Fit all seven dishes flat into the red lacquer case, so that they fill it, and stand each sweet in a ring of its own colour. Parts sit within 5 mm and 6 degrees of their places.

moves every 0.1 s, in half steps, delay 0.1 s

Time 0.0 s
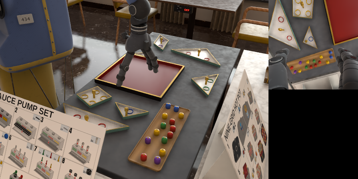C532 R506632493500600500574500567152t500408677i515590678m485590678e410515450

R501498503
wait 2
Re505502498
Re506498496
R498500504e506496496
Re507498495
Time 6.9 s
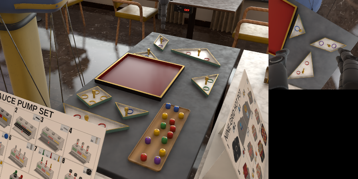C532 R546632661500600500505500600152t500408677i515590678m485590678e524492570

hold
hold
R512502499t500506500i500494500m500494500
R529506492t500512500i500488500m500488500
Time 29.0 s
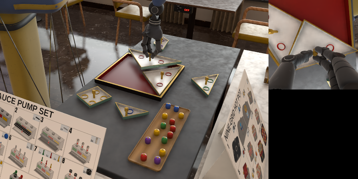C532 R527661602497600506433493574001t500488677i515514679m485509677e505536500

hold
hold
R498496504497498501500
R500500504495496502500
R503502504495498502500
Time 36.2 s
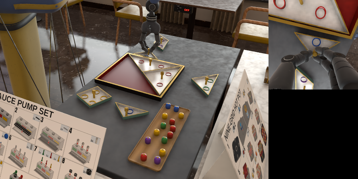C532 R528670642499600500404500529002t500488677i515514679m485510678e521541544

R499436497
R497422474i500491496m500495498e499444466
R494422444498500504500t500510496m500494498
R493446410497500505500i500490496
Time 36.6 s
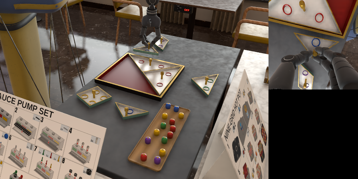C532 R528658640500600500404500529002t500488677i515514678m485510677e522533540

R491476386497500505500
R491494378497500505500
R493498378496500504500e460484400
R493498378496500504500e455486402
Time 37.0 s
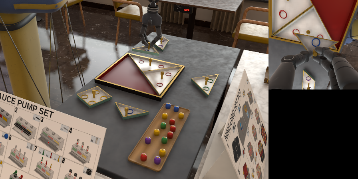C532 R526652618497600499404497529001t500488677i515514678m485510677e516527520

R490496379497500505500e450484402
R490496379497500505500
R489498377496500504500
R494494377496500504500
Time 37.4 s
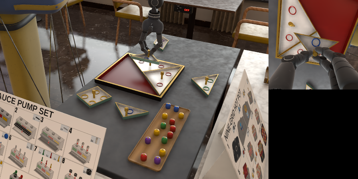C532 R524652591494600498404495529001t500488677i515514678m485510677e505523499

R491498378497500505500e437488415
R491498378497500505500e436488422
R492498380496498504500e434490425
R492506385e437496433
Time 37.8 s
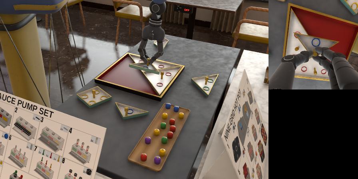C532 R523652565491599496405492529001t500488677i515514678m485510677e491521480

R491518400496500503500e444504446
R495528433
R496544467
R497534492
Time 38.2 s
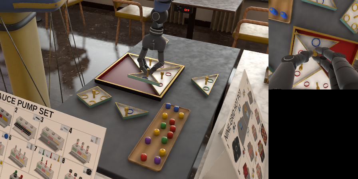C532 R522655544489599495405490529001t500488677i515514678m485510677e480521469

R499516502
R498506504
hold
hold
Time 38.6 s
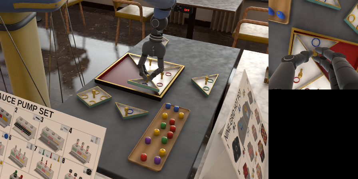C532 R522661543488599494405491529001t500488677i515514678m485510677e480524469

hold
hold
R497500501499502497500
R497504501498504495500
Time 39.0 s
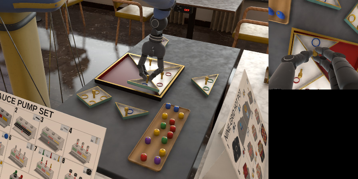C532 R522661542489599494405491529001t500488677i515514678m485510677e480524469

R496506500498504495500
R496506500
R497508501499502497500
R499510502t500509496i500489495m500495498
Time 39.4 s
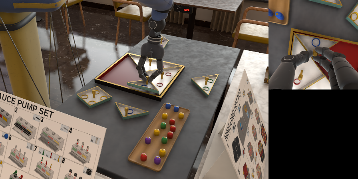C532 R521663542492599494405494531001t500488677i515514678m485510677e479525468

R499512502
R499514502
R499512502
R500508500
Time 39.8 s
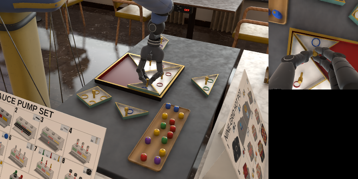C532 R521667542492599494405495531001t500488677i515514678m485510677e479527468

R501504498
R501504498
hold
R500500500
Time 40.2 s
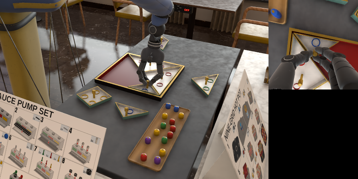C532 R522669541492600494405494531001t500488676i515514678m485510677e479528469

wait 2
R499500502500500500500t500506498i500491497m500497499
Rt500502499i500497499m500499500
Rt500499500i500501500m500501500
Rt500498500i500502500m500502500
Rt500497500i500503500m500504500
Rt500496500i500504500m500505500
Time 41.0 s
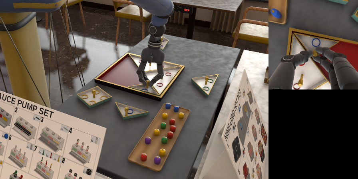C532 R522669541492600494405494531005t500487676i515517678m485511677e479529469

Rt500493500i500506500m500509501
Rt500494500i500506500m500510501
Ri500503500
Rt500498500i500498500m500502500
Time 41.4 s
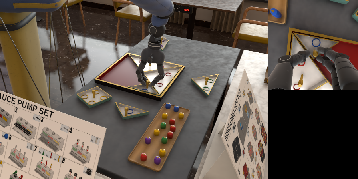C532 R522669541492600494405494531019t500480676i515523678m485520678e479529469

Rm500499500
Rm500498500
hold
hold
R499480502t500498500i500502500m500502500
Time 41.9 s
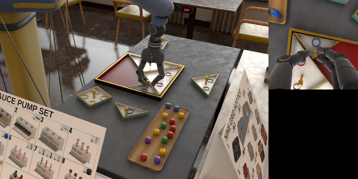C532 R522669541492600494405494531019t500479676i515520678m485520678e479529469

R496460500m500502500
R472442493
R443438485501500498500e449470455
R411454472502500496500e424476438
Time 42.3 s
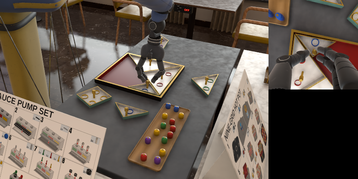C532 R520662541492600494405495531023t500477677i515522678m485522678e477525466

R386480464504500497500e405492431
R375496461504500497500e392504429
R372498461504500496500e382506433
R374498462504500496500
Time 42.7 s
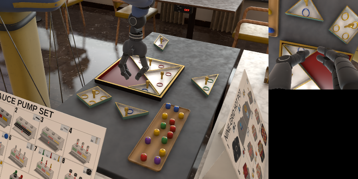C532 R499657533496600496405497531023t500477677i515522678m485522678e458522452

R374498462504500497500
R380500463504500497500
R385504466504500497500
R407512472e386504468
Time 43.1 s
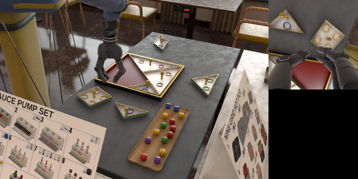C532 R473657525499600499405500531023t500477677i515522678m485522678e431524440

R432520480e423502480
R464522491e462502490
R486518497
R496508500
